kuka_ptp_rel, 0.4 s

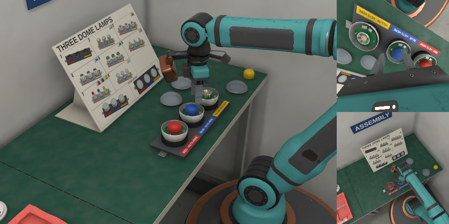R joints -20 -34 133 0 82 -39, 300 85 896, -1 0 -100, -86 52 1, 45. Camera -503 890 1612, 63 -54 -57, -65 -76 0

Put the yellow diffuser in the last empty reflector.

PTP_REL {A1 16.21, A2 0.65, A3 -0.95, A4 -0.82, A5 0.61, A6 -16.60}
